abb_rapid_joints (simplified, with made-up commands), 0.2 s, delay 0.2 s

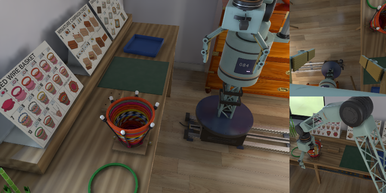R joints 19 24 102 1 54 -7, 702 -229 361, 0 1 -100, -22 -98 -1, 176. Torso joints 161. Base. Camera 1507 -405 859, -74 -15 -66, -20 98 0
MoveAbsJ [19.1,24.3,102.3,0.8,53.9,-7.0], v10, fine, tool0;
g_MoveTo 175.9;
Set_torso [161.5];
Set_base [0.0,0.0,0.0];

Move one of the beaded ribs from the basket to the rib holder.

MoveAbsJ [24.6,29.1,93.7,-0.1,57.4,0.4], v300, fine, tool0;
